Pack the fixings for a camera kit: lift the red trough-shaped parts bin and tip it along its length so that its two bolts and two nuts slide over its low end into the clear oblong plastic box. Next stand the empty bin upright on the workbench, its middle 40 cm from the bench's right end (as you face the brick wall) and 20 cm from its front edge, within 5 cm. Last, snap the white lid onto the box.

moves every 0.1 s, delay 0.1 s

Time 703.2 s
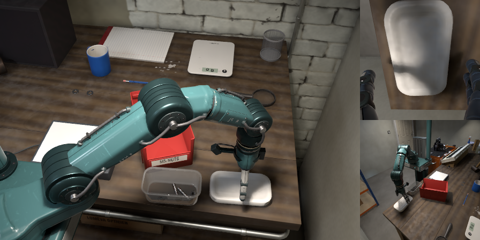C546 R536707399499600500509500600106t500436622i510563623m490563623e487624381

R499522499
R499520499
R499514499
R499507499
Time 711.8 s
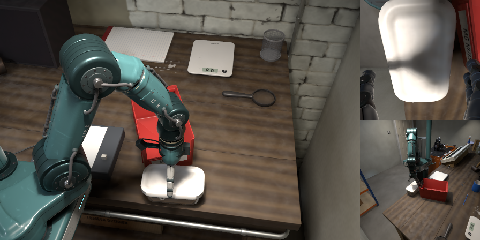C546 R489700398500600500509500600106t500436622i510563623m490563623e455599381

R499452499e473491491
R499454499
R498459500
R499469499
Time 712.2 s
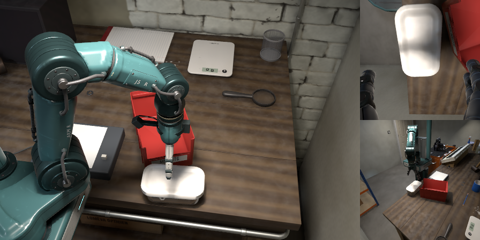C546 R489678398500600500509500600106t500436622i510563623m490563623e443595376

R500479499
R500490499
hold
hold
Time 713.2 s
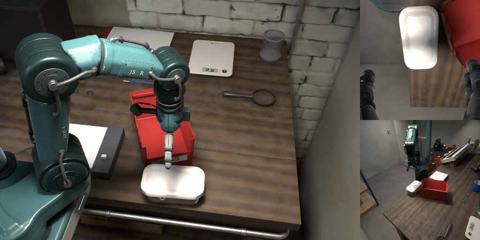C546 R489670398500600500509500600106t500436622i510563623m490563623e440594374

done
